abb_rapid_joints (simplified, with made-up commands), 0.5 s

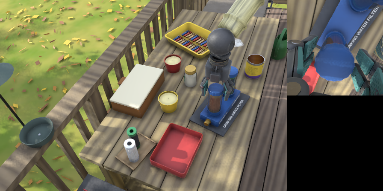R joints 156 40 14 116 -52 -58 -26, 634 -352 165, 0 0 -100, -85 53 0, 73. Torso joints 408. Base. Camera 908 304 889, 0 -70 -71, -98 14 -14
MoveAbsJ [156.2,39.9,13.9,116.3,-52.2,-57.7,-25.5], v10, fine, tool0;
g_MoveTo 72.7;
Set_torso [408.0];
Set_base [0.0,0.0,0.0];

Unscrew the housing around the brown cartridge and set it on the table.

MoveAbsJ [158.7,26.4,3.0,116.0,-36.1,-48.2,27.0], v150, fine, tool0;
Set_torso [405.8];
Set_base [-0.1,0.0,0.0];
